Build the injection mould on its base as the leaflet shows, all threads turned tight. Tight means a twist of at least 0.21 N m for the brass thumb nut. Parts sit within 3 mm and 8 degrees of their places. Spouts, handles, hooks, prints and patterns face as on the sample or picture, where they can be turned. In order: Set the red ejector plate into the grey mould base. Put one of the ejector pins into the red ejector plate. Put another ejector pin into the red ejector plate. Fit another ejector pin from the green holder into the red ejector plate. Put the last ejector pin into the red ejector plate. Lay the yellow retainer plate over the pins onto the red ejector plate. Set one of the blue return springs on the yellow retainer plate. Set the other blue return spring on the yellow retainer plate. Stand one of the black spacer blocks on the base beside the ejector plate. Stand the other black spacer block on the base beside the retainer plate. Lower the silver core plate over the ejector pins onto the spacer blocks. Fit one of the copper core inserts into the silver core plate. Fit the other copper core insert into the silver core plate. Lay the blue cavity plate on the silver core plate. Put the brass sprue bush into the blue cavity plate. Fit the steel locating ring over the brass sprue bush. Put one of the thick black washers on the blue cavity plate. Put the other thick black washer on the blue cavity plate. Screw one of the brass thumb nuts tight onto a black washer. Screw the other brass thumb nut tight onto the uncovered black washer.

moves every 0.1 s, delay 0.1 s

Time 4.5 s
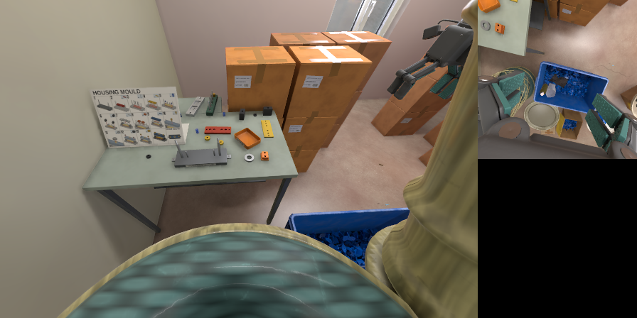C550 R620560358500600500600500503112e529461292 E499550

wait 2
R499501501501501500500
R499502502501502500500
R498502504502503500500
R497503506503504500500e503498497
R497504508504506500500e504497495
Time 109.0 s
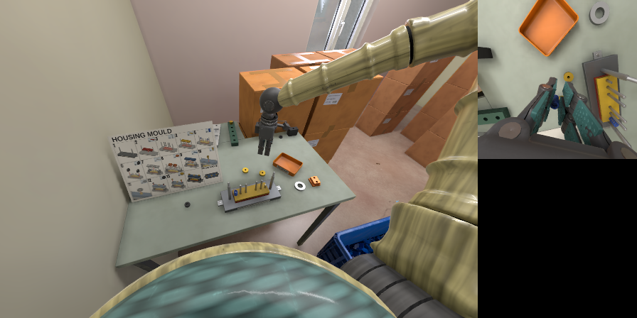C546 R526624383499600500475500403014e616505335 E487546

R505487462499482499500
R504489462499482500500
R504492462499482500500
R503495465499483500500
R502499470499485500500
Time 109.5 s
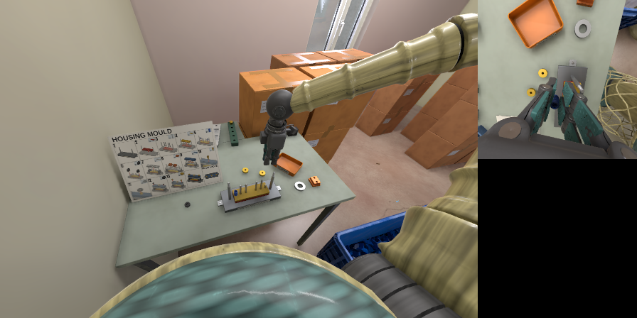C546 R529618362500600500509500400014e628505325 E487546

R501503474499487500500
R501508482499491500500
R500512489500494500500
R499514495500497500500
R499514498
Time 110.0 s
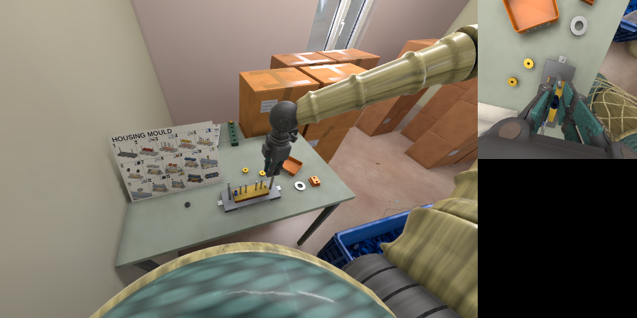C546 R529623352500600500528500404014e631507324 E487546

R500510500
R500506500
hold
hold
hold
R500500500
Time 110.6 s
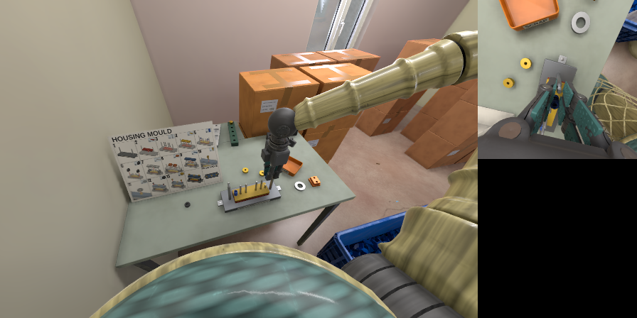C546 R530626352500600500528500404014e631508325 E487546

hold
R500502500
R499504500
R499508500
R499512500
R500516499
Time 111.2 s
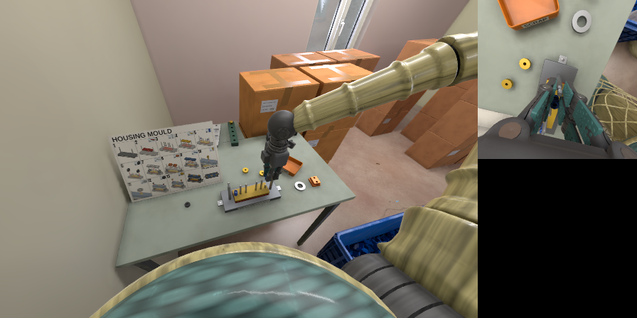C546 R529629352500600500527500404014e630509327 E487546

R500516499
R500512500
R500507500
R500503500
hold
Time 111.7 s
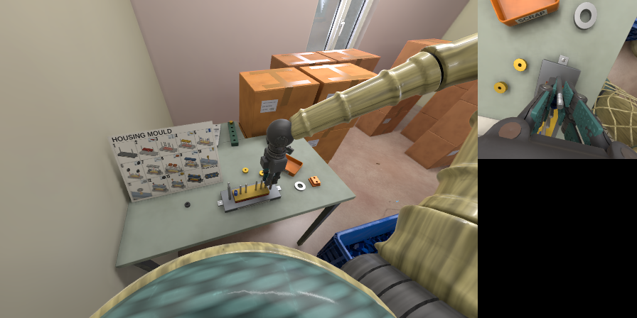C546 R530635352500600500528500404014e628511331 E487546

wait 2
R499501500
R499502500
R499504500
R500506500
R500507500
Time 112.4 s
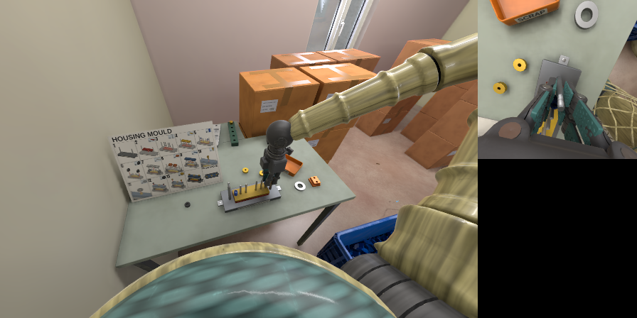C546 R529636352500600500528500404014e627511331 E487546

R499506499
R499504499
R500502500
hold
hold
